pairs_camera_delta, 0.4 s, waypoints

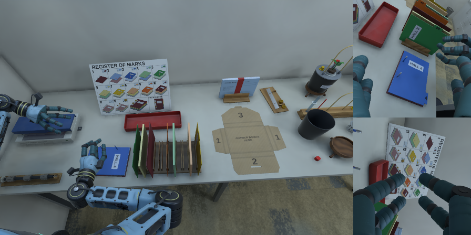R -338 117 811, -4 -67 74, -25 -71 -66, 17, tips 19 -17 131, 19 17 131, -19 17 131, -19 -17 131. L -494 14 837, 89 32 34, 17 46 -87, 112, tips 19 66 131, 19 -66 131, -19 -66 131, -19 66 131. Base. Camera 909, -3 -58 -81

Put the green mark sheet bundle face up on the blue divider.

R: position x=+33 y=-104 z=-4 rotation rx=-4.4 ry=+4.6 rz=-15.3 grip=+1 thumb thumb_x=+0 thumb_y=+0 thumb_z=+0 index index_x=+0 index_y=+1 index_z=+0 middle middle_x=+0 middle_y=+0 middle_z=+0 ring ring_x=+0 ring_y=+0 ring_z=+0 | L: position x=+0 y=+0 z=+0 rotation rx=+0.0 ry=-0.4 rz=-0.3 | base forward=+0 left=+0 turn_left=+0.0
